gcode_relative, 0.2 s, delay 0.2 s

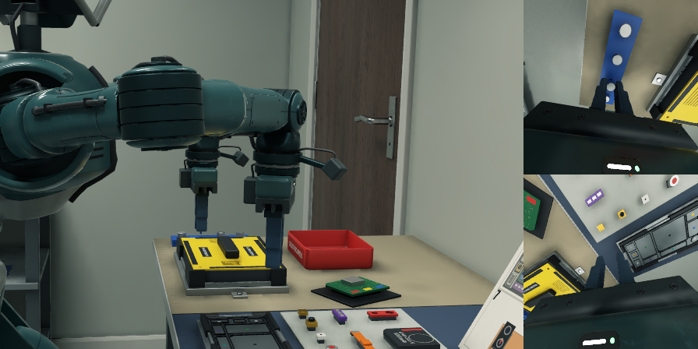R 388 -251 96, -1 -1 -100, -29 -96 1, 23. L 338 236 42, 0 1 -100, 2 -100 -1, 14. Base. Camera 160 -1318 371, 19 97 -14, 98 -19 3

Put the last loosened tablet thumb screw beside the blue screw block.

T2 G91 G1 X0.1 Y-0.1 Z-4.1 A0.0 B0.0 C0.0 S8.2
